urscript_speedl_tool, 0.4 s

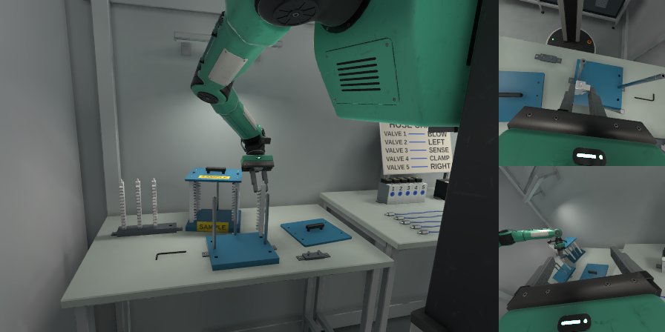R 607 59 975, -83 16 54, 56 32 76, 110. L 49 298 978, 14 81 -57, -97 0 -25, 26. Base. Camera 499, 1 22 98, 100 -3 0

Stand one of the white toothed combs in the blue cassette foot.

speedl(in_tool([0.000, -0.001, -0.001, 0.00, 0.00, 0.00]), a=5) # right
rq_move(0) # right
speedl(in_tool([-0.021, 0.001, 0.031, 0.00, 0.00, 0.00]), a=5) # left
rq_move(255) # left
set_base([0.000, 0.000, 0.000])
